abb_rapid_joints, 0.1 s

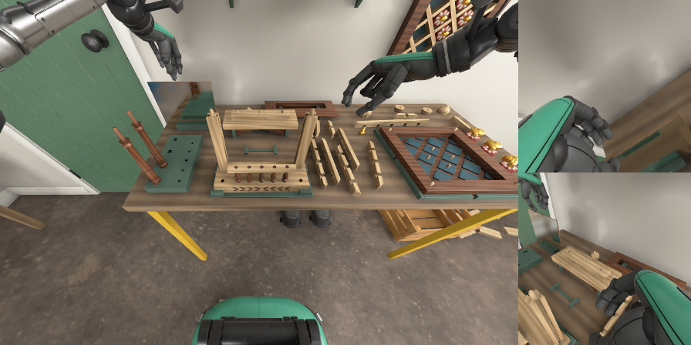R joints 79 68 -50 98 -72 66 -164, 552 -221 210, -19 53 -82, 94 35 0, 28, tips 14 25 124, 24 68 125, 6 68 125, -10 40 66, -22 39 59. L joints 109 33 -83 53 73 -66 23, 753 257 202, 2 1 -100, -100 -1 -2, 24, tips 15 -27 124, 21 -66 125, 4 -66 125, -12 -67 122, -28 -69 109. Torso joints 167. Base. Head 0 38. Camera 181 0 422, 63 0 -78, 0 -100 0
T_ROB_R: MoveAbsJ [79.0,67.6,-49.9,97.9,-71.5,66.3,-163.8], vmax, fine, tool0;
T_ROB_R: g_MoveTo 28.4;
T_ROB_R: Set_thumb [14.5,24.8,124.1];
T_ROB_R: Set_index [24.0,68.3,125.5];
T_ROB_R: Set_middle [6.4,68.2,125.2];
T_ROB_R: Set_ring [-10.0,40.4,66.2];
T_ROB_R: Set_little [-21.6,39.2,59.5];
T_ROB_L: MoveAbsJ [109.3,32.8,-82.8,53.4,73.1,-66.3,22.6], vmax, fine, tool0;
T_ROB_L: g_MoveTo 23.7;
T_ROB_L: Set_thumb [15.0,-27.3,124.2];
T_ROB_L: Set_index [21.2,-65.6,125.0];
T_ROB_L: Set_middle [4.2,-66.5,125.5];
T_ROB_L: Set_ring [-12.4,-66.7,121.7];
T_ROB_L: Set_little [-28.0,-69.5,109.2];
Set_torso [167.5];
Set_base [0.0,0.0,0.0];
Set_head [0.0,38.3];

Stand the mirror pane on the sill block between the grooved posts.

T_ROB_R: MoveAbsJ [79.1,67.6,-49.8,97.9,-71.5,66.4,-163.6], vmax, fine, tool0;
T_ROB_R: g_MoveTo 28.9;
T_ROB_R: Set_thumb [14.7,24.0,124.1];
T_ROB_R: Set_index [23.9,68.7,125.5];
T_ROB_R: Set_middle [6.4,68.3,125.1];
T_ROB_R: Set_ring [-10.1,40.4,65.6];
T_ROB_R: Set_little [-21.7,39.4,59.0];
T_ROB_L: MoveAbsJ [108.5,34.8,-84.9,56.2,74.1,-63.6,23.8], vmax, fine, tool0;
T_ROB_L: g_MoveTo 23.6;
T_ROB_L: Set_thumb [15.3,-27.6,123.9];
T_ROB_L: Set_index [21.3,-65.8,125.0];
T_ROB_L: Set_middle [4.2,-66.5,125.7];
T_ROB_L: Set_ring [-12.5,-67.2,121.7];
T_ROB_L: Set_little [-27.9,-69.3,109.2];
Set_torso [166.6];
Set_base [0.0,0.2,0.0];
Set_head [0.2,38.2];
